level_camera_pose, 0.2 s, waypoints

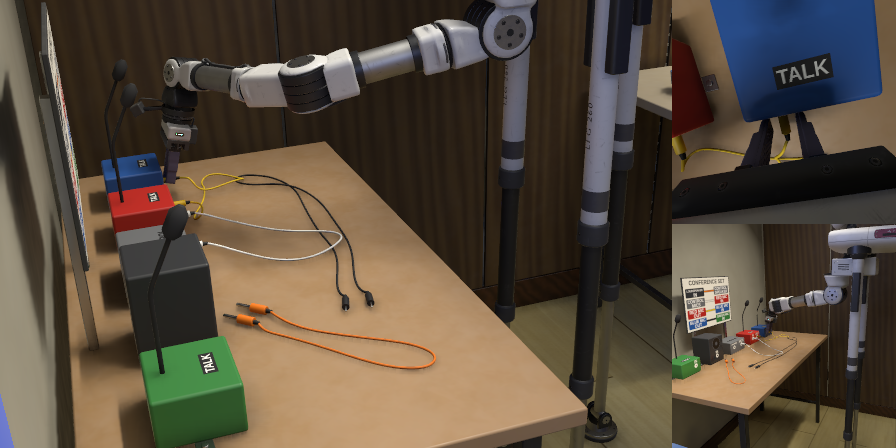R -396 653 1763, -24 97 -9, -30 2 95, 30. Base. Camera 703, -2 41 91, 100 5 0
R401663691476597491470502595030 B500500500

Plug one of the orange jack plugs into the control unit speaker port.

R403658688476597491471502596030
